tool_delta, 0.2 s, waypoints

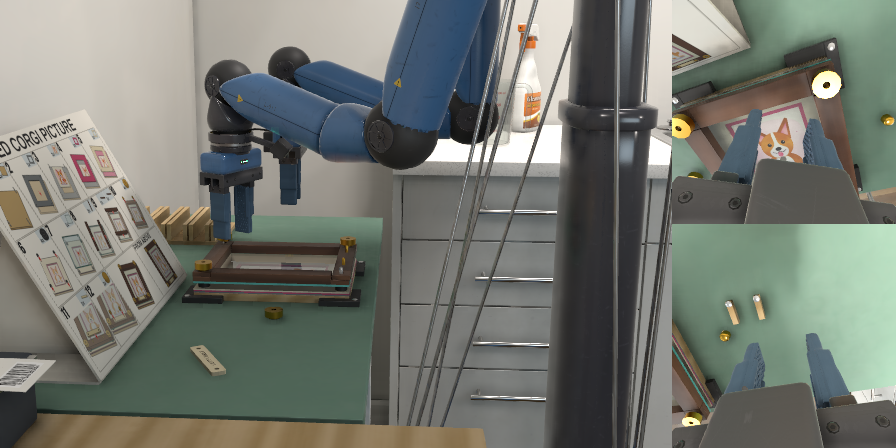R -80 327 1598, 0 100 0, 8 0 100, 42. L -161 338 1394, 0 100 0, 55 0 83, 42. Base. Camera 418, 0 23 97, 100 0 0

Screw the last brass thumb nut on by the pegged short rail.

R500500500 L466476498501499482500 B500500500
